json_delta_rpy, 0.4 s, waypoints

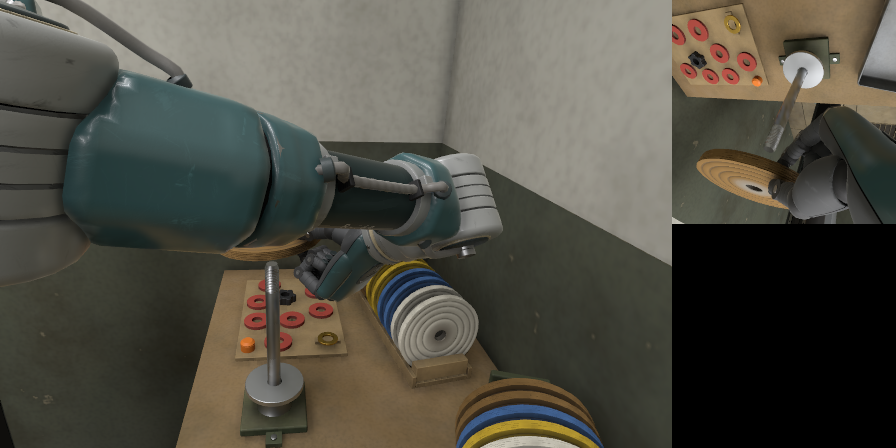R 354 -274 312, -32 95 2, -1 2 -100, 0, tips 14 37 124, 16 58 125, 7 45 63, -10 42 56, -22 42 51. Base. Camera 134 -718 527, 48 80 -36, 86 -50 4

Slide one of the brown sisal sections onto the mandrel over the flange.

{"arm": {"position": {"x": 6.8, "y": -3.8, "z": -27.1}, "rotation": {"roll": 1.5, "pitch": 0.7, "yaw": 0.0}, "thumb": {"thumb_x": 5.0, "thumb_y": 24.0, "thumb_z": -11.0}, "index": {"index_x": 4.9, "index_y": -23.7, "index_z": -10.8}, "middle": {"middle_x": 0.0, "middle_y": 0.0, "middle_z": -0.1}, "ring": {"ring_x": -0.1, "ring_y": 0.6, "ring_z": -0.1}, "little": {"little_x": 0.6, "little_y": -0.5, "little_z": 0.3}}, "base": {"forward": 0.0, "left": -0.1, "turn_left": 0.0}}
